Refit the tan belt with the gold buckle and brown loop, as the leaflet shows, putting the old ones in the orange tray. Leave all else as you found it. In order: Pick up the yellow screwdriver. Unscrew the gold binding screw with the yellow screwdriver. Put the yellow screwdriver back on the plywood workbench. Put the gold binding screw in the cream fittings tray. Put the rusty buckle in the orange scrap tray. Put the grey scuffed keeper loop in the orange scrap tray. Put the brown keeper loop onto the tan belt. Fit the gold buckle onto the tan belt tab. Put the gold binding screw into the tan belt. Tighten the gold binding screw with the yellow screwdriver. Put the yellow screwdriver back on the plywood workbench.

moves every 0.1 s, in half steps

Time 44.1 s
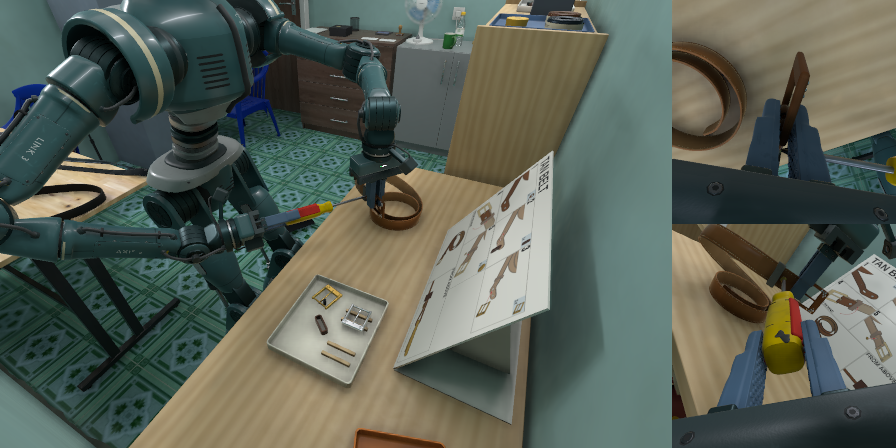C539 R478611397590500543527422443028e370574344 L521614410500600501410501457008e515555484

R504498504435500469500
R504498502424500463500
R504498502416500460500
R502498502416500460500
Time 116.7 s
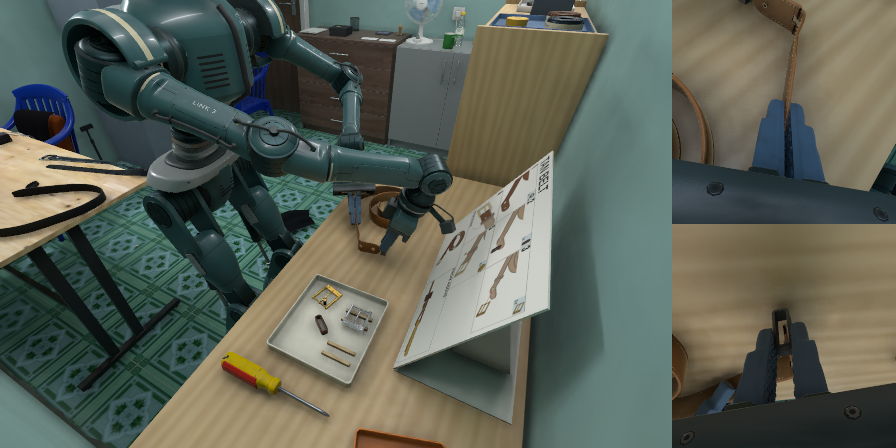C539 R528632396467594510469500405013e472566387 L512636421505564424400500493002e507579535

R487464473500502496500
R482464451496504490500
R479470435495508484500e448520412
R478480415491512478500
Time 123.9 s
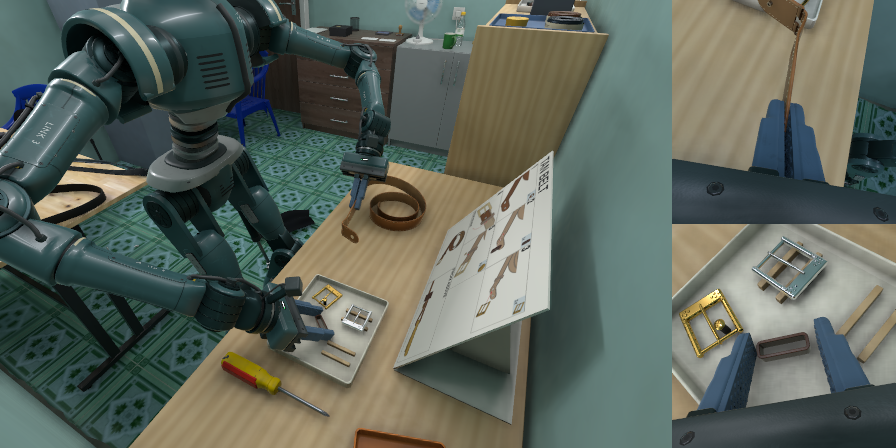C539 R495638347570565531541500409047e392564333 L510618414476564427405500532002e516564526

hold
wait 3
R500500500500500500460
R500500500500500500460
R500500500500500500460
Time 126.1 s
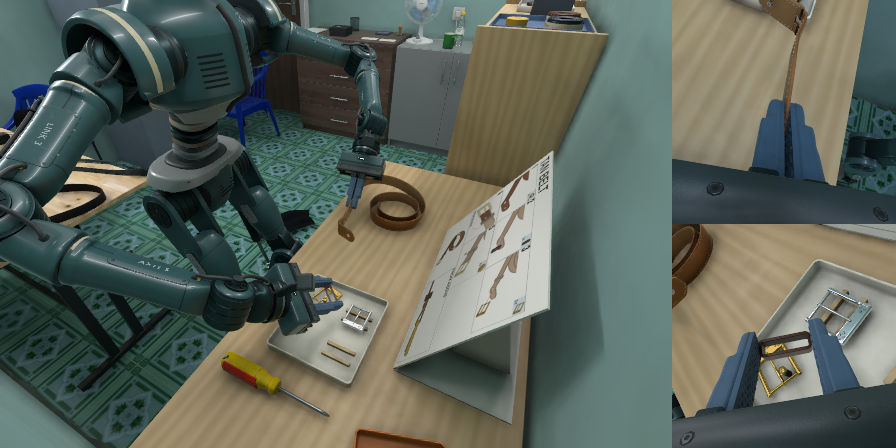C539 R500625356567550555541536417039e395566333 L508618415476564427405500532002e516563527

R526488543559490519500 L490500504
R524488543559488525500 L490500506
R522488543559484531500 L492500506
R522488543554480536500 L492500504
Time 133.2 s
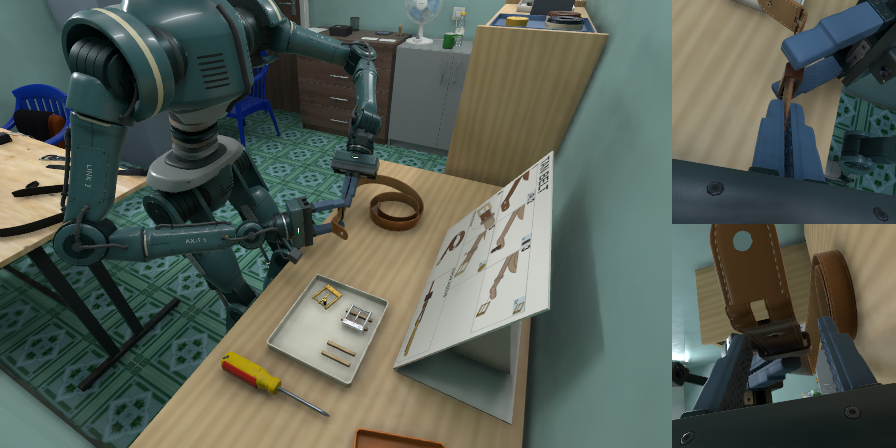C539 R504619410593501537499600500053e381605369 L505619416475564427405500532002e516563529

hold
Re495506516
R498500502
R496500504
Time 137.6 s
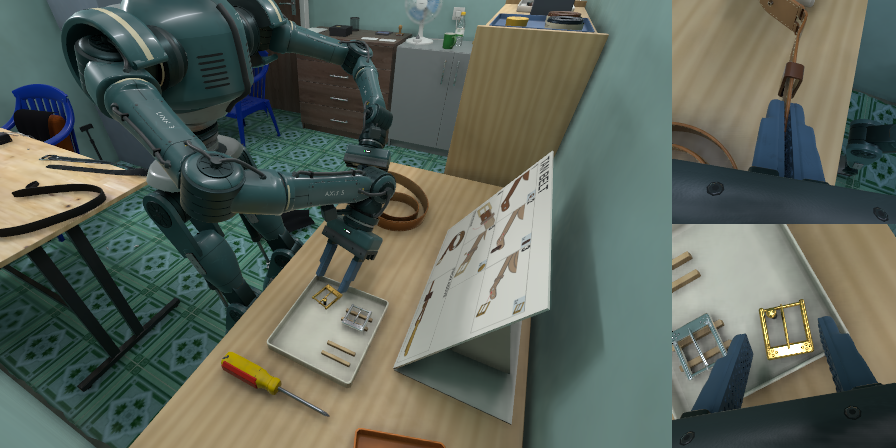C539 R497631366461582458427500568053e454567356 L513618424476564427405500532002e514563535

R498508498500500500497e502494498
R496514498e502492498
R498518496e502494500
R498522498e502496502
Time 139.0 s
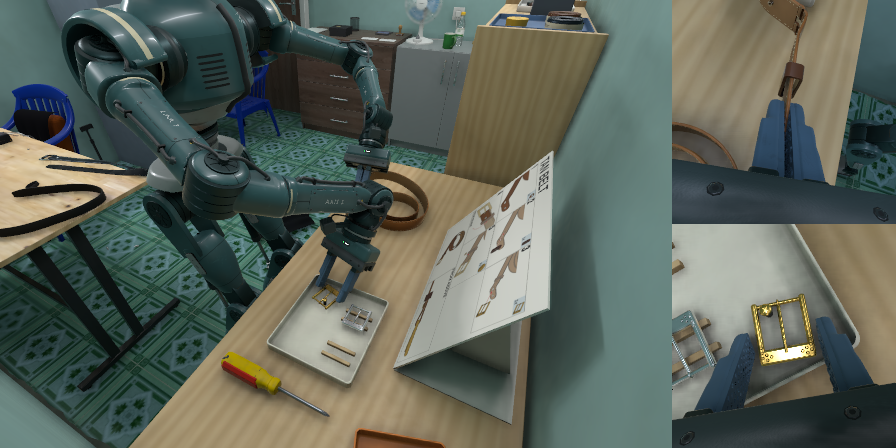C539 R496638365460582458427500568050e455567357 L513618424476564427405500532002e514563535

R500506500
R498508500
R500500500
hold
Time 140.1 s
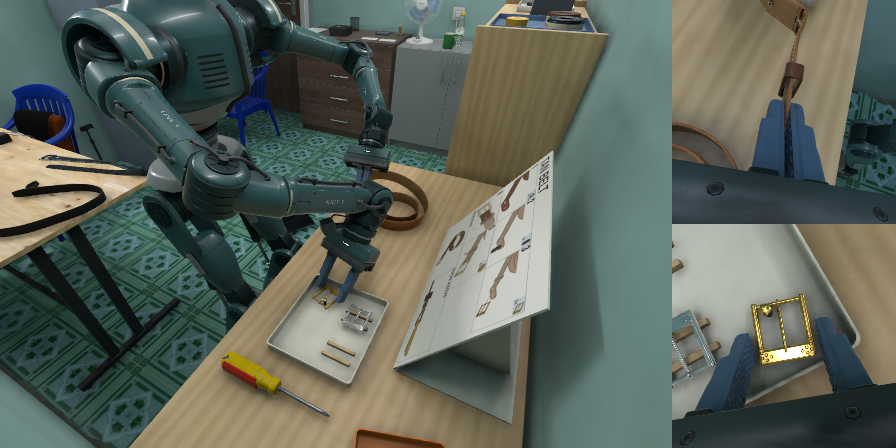C539 R496638365461582458427500568045e455567357 L513618424476564427405500532002e514563535

R500500500500500500460
R500500500500500500490
R500500500500500500490
R500500500500500500490
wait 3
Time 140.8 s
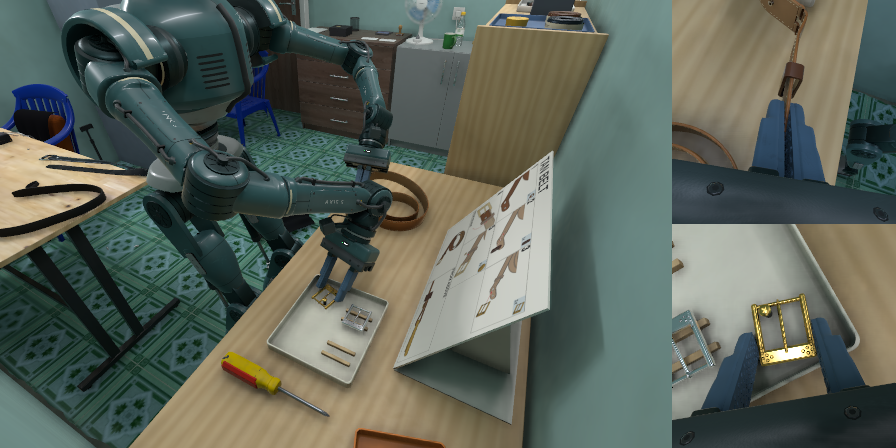C539 R496638365461582458427500568043e455567357 L513618424476564427405500532002e514563535

R498498498
R496498496
R496498494
R498496496
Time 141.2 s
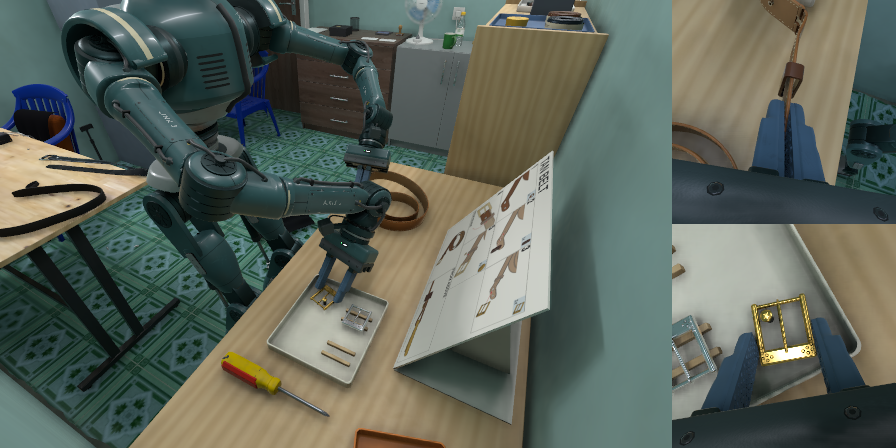C539 R496638365461582458427500568043e454567356 L513618424476564427405500532002e514563535

R498490498
R498484500
R500478498500496502500
R502474496500488504500
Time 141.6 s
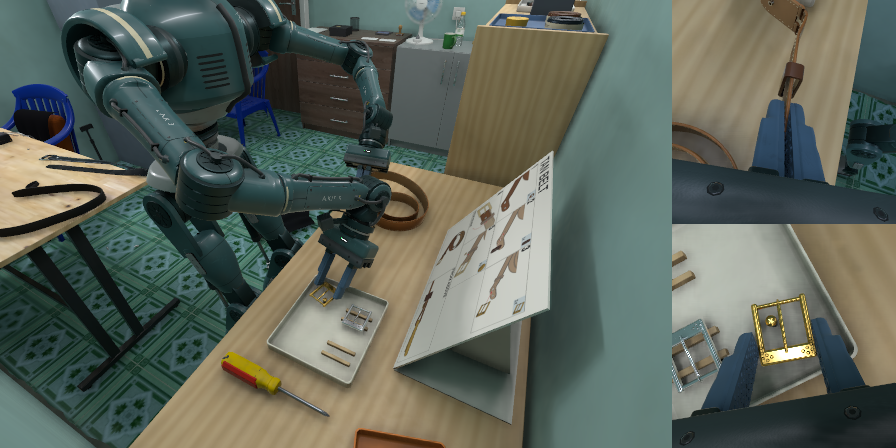C539 R495635364461582457426499567043e454565355 L513618424476564427405500532002e514563535

R504474496498474508500e508480498
R506476492497458514500e516466501
R510478490495442522500e516462503
R513480489495434526500e514470505
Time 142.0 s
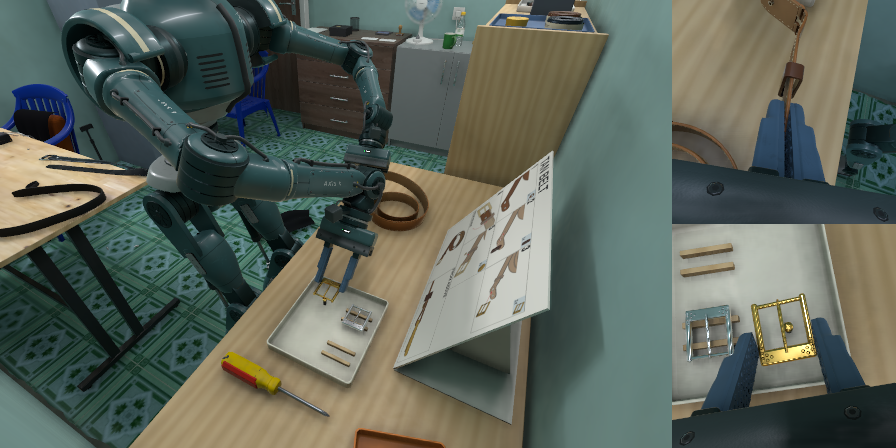C539 R497629363468577444409492541043e456559355 L513618424476564427405500532002e514563535

R513480487493430526500e512474503
R515480487489428526500
R517480489487430523500
R516478491485430525500
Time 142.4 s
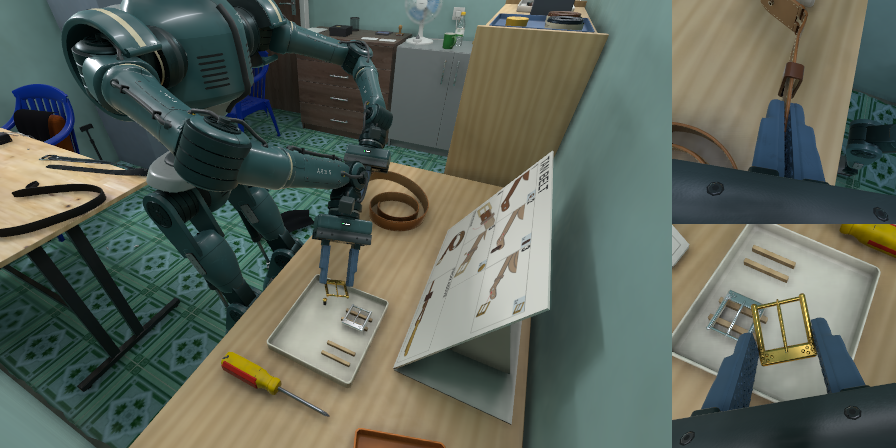C539 R500624359493565425406471484043e458553354 L513618424476564427405500532002e514563535

R516478491483432523500
R518480491481432523500
R518480493479432521500
R518478495477434519500
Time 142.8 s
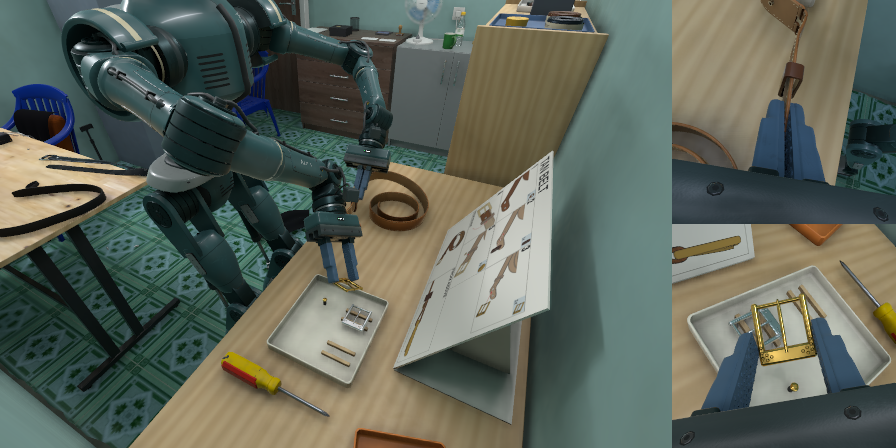C539 R504620358520556419427453450043e457546353 L513618424476564427405500532002e514563535

R518478497473434519500e489472485
R520480501469436517500e475498475
R522480507465438515500e467518471
R521482513459438514500e461524466
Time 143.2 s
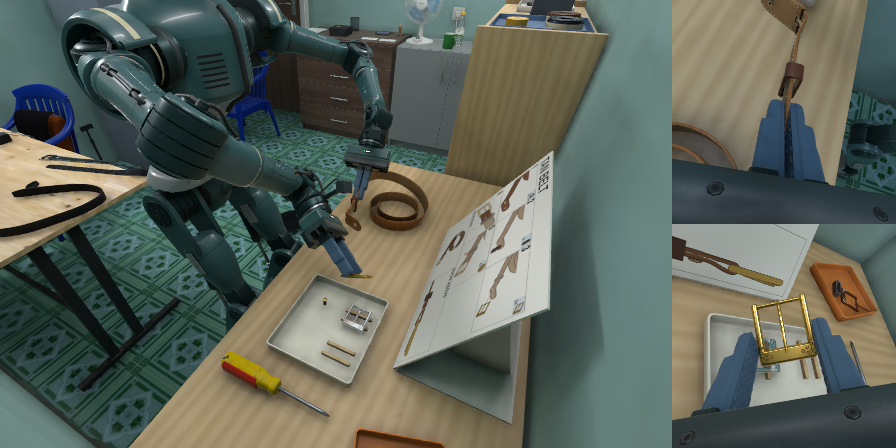C539 R508616358553542426465432436043e453544348 L513618424476564427405500532002e514563535

R523482517456438510500e459530470
R523480521454440508500e455528470
R523480523452442504500e451528470
R523480523452442500500e447522470
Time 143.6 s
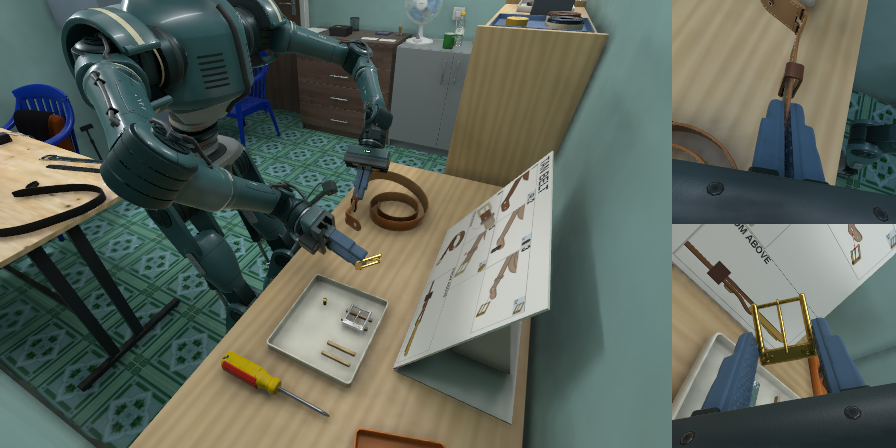C539 R514611363583521448498408460043e443550341 L513618424476564427405500532002e514563535

R523480523452444496500e445520472
R521480525452448492500e449516476
R519480527453450486500e453522482
R517482527453452482500e453518482
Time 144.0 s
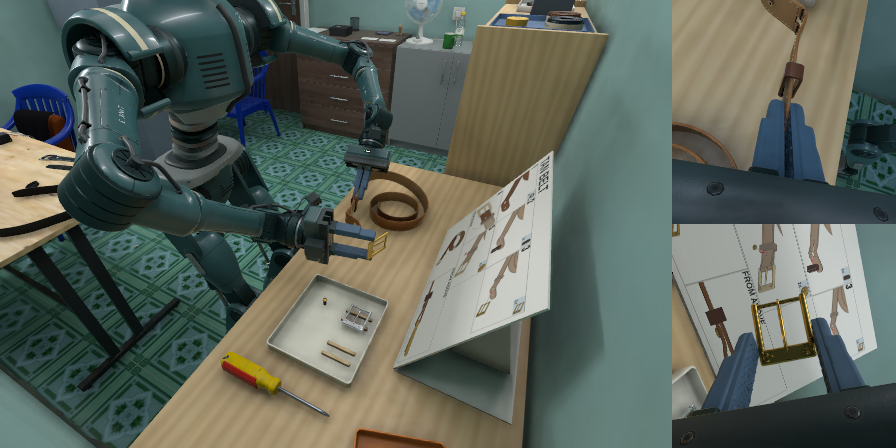C539 R518606369598500480500400496043e432555336 L513618424476564427405500532002e514563535

R517482525455454480500e458520488
R515480525457456476500e464522492
R513482525461460472500e484520499
R513482523465462470500e500514504
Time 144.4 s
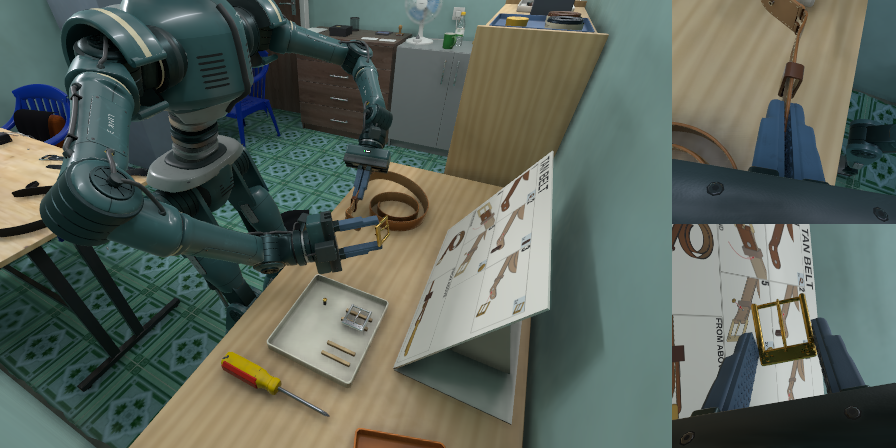C539 R521602375597480515477406525043e425559335 L513618424476564427405500532002e514563535

R511484520471468473500e506512506
R505488516479476479500
R504492510487486485500
R504496506492492492500
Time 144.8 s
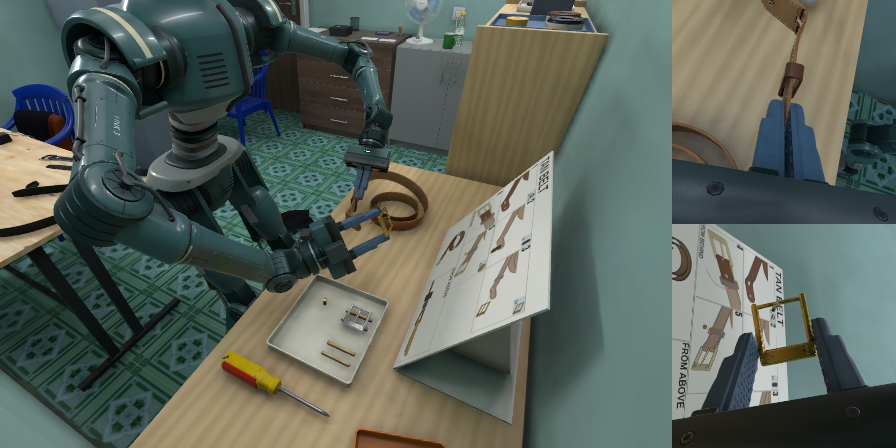C539 R523600378589470533459415533043e428561336 L513618424476564427405500532002e514563535

R502502504500496500500
R500506504504500506500
R502518508509500512500
R505532512517498521500
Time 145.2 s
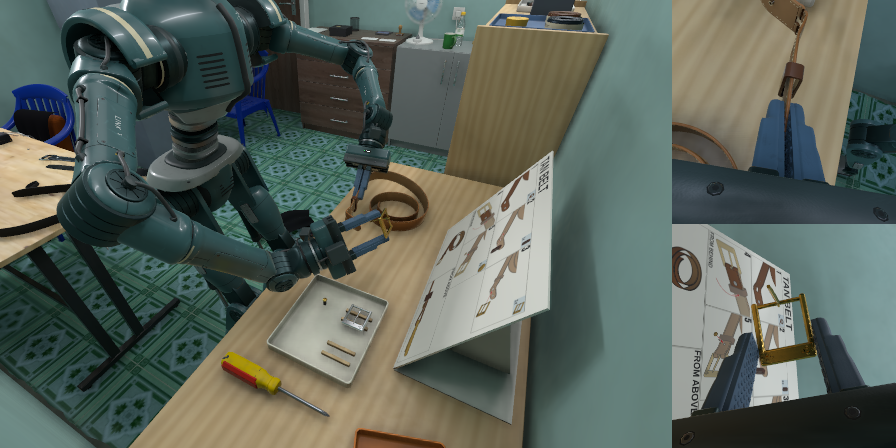C539 R523602379590474534463412530043e428561337 L513618424476564427405500532002e514563535

R507544516523498531500
R507550522526500537500
R507552526528502537500
R505546528527502531500
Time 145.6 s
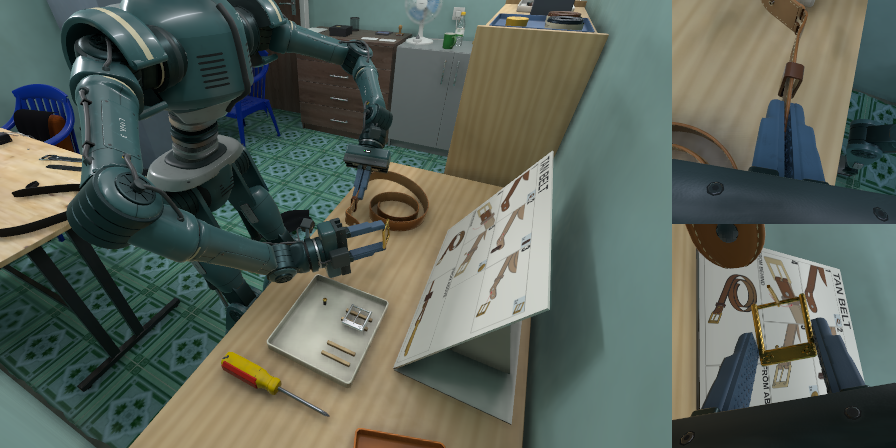C539 R525614384595493530490401508043e429563338 L513618424476564427405500532002e514563535

R501536532519502523500
R498526536511502517500e516506509
R492512536506500508500
R485504531
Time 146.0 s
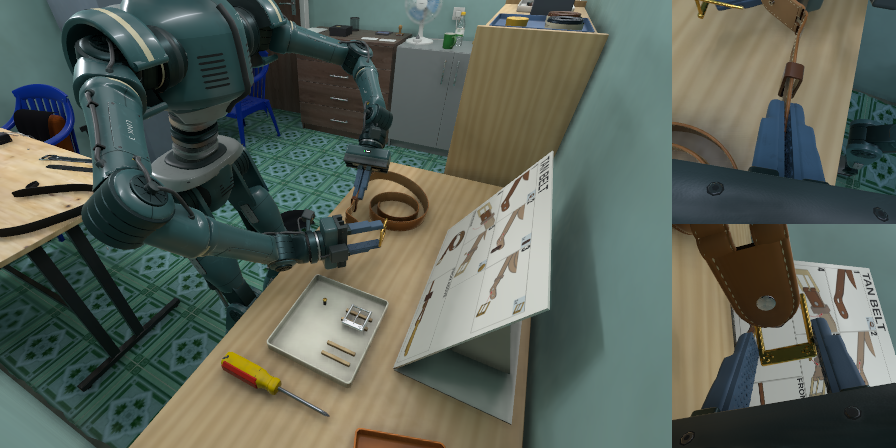C539 R524619392596501529500400500043e432565339 L513618424476564427405500532002e514563535

R475502521
R471500513
R474500507
R480500505
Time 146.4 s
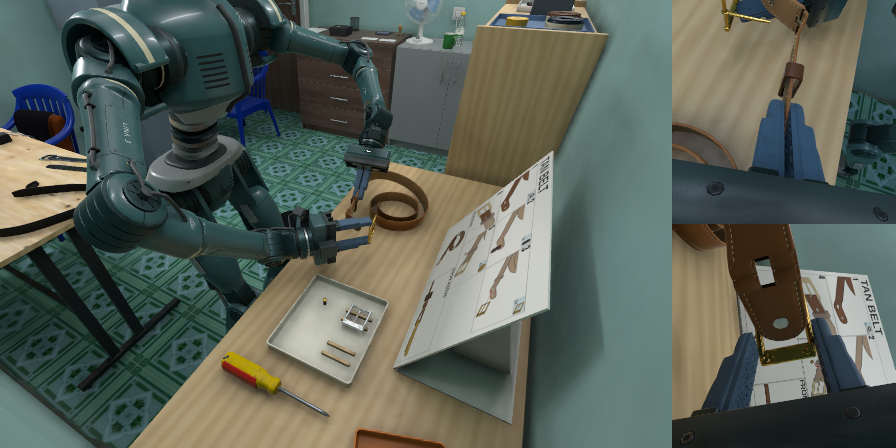C539 R518619395596500529500400501043e429566339 L513618424476564427405500532002e514563535

R490500504
R496500500
hold
hold
hold
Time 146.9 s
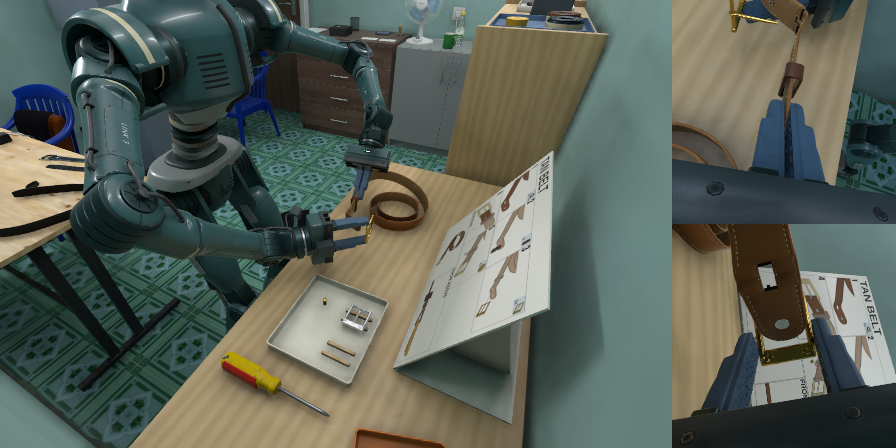C539 R517619395596500529500400501043e429566338 L513618424476564427405500532002e514563535

R498498502
R494498502
R490498500
R488498501500498500500
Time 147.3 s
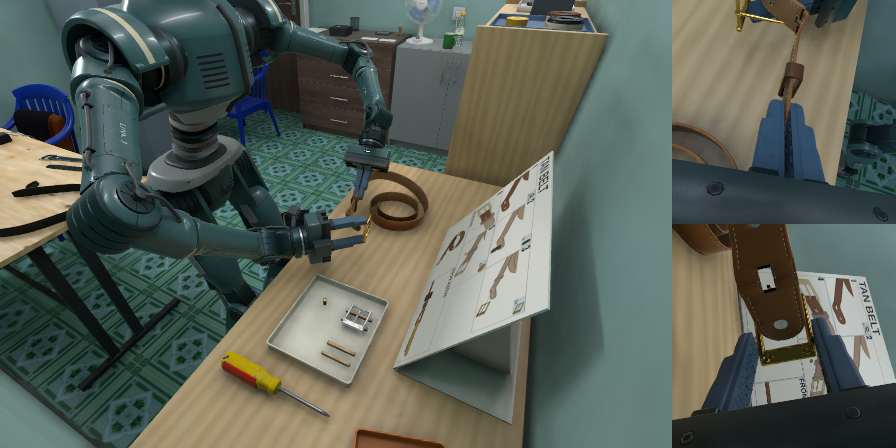C539 R515618395596500529500400501043e428566338 L513618424476564427405500532002e514563535

R490498502
R494498502
R494498502
R492500502
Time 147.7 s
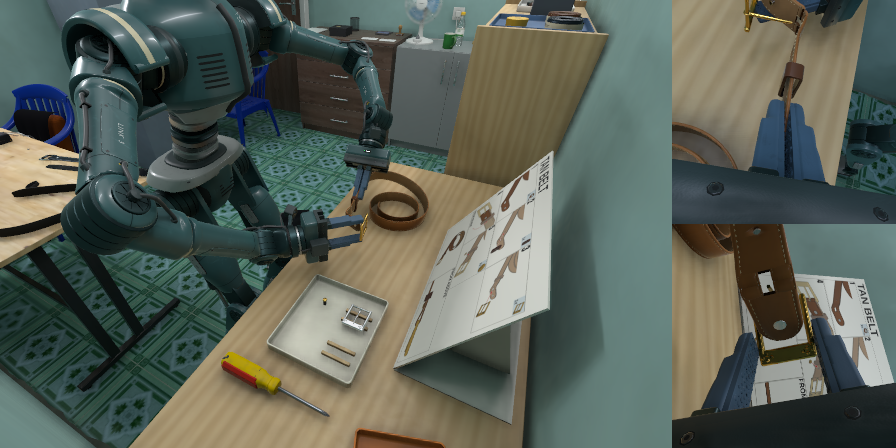C539 R514618395595500530500400501043e427566337 L513618424476564427405500532002e514563535

R490500504
R488500503
R488500503
R486500503
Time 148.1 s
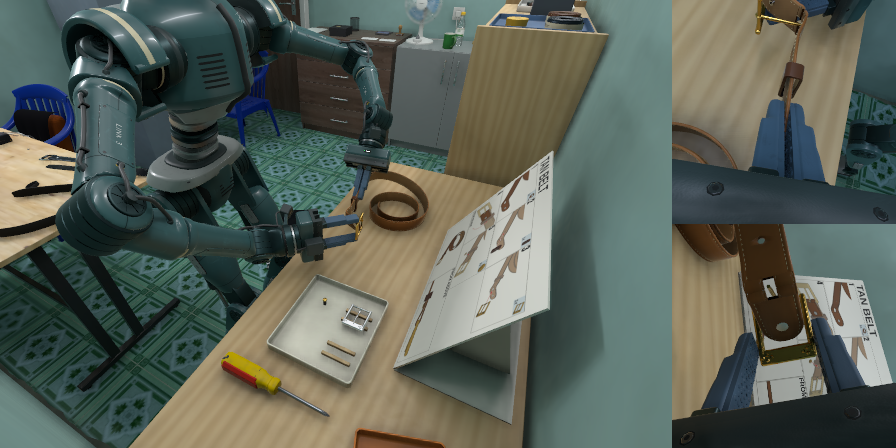C539 R511618396595500530500400501043e425566337 L513618424476564427405500532002e514563535

R486500505
R486500505
R486500505
R486500505
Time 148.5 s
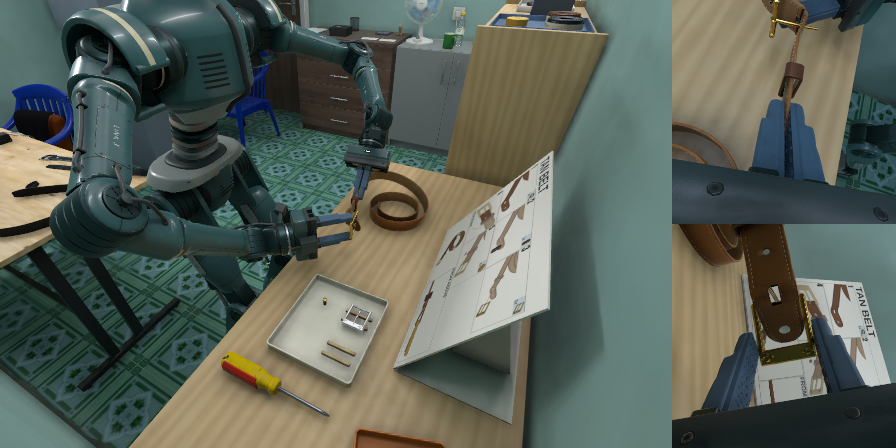C539 R508618397595501530500400501043e424566337 L513618424476564427405500532002e514563535

R486498505
R486498505e500498500
R486500505
R488500505
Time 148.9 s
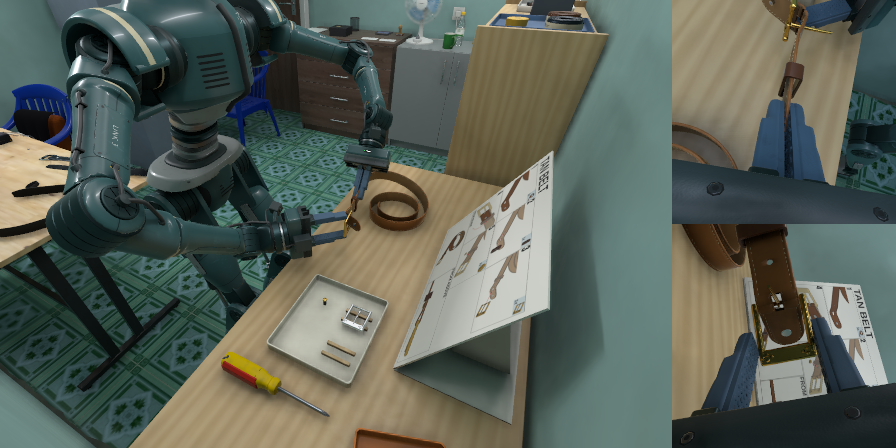C539 R505618399595500530500400501043e423566336 L513618424476564427405500532002e514563535

R490500504500502500500
R492500502e488508499
R496500502e484510499
Re486508499
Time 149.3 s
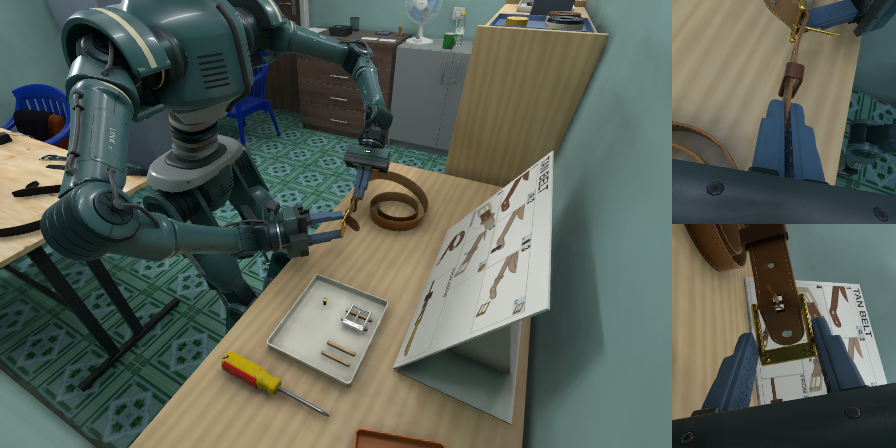C539 R503618399596500529500400500043e420568336 L513618424476564427405500532002e514563535

R498500500
hold
R500500500
hold
hold
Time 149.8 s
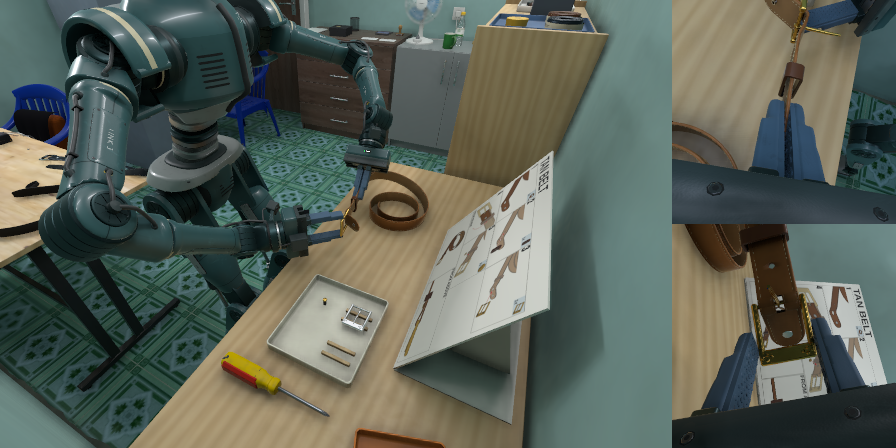C539 R503618399596500529500400501043e419568336 L513618424476564427405500532002e514563535

R500500498502496504500 L498500498500496504500
R502502494502492510500 L494502498502492508500
R504506492503484516500 L488506495503484516500
R506508490505478520500 L486508493505478522500
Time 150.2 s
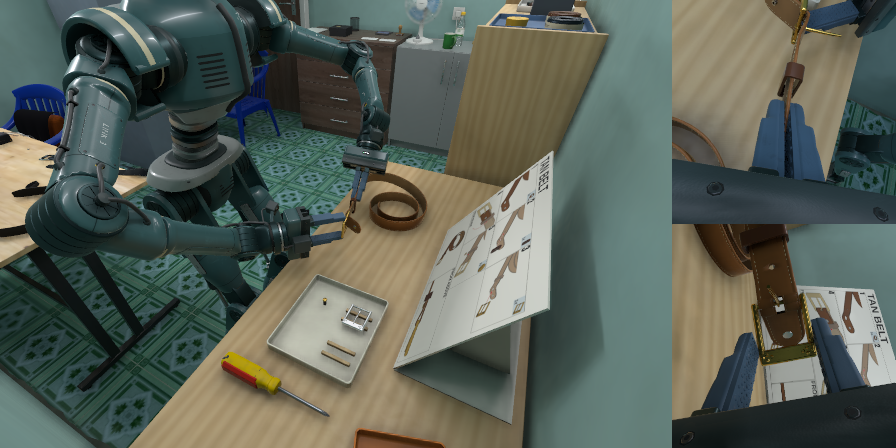C539 R504619398592508538509400499043e419564335 L511619423476563426403491523002e514564535

R505508486505476524500 L482510491505476524500
R505510486505476526500e489468487 L482510491505476524500
R505514486501478524500e496474492 L484516491505478524500
R507518488499480524500e512474497 L486520491503478524500
